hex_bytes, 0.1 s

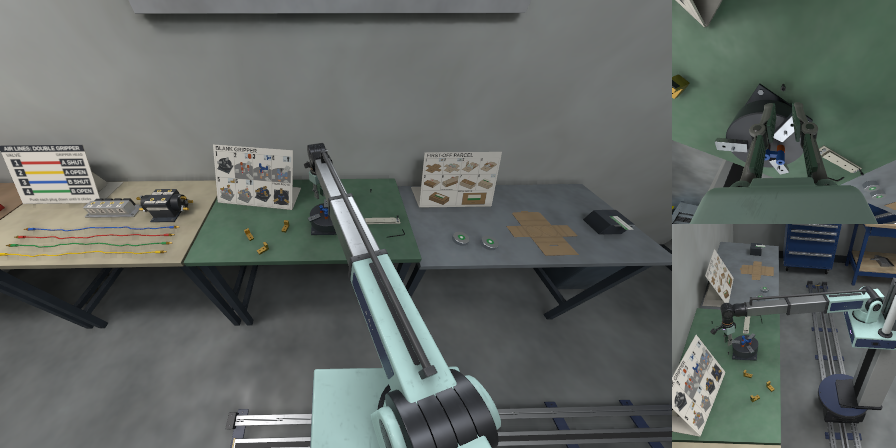R -82 712 872, 0 100 0, 75 0 66, 22. Base. Head -1 47. Camera 821, 0 73 68, 100 0 0

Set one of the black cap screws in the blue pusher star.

8047FC836800800800C60800800800800800
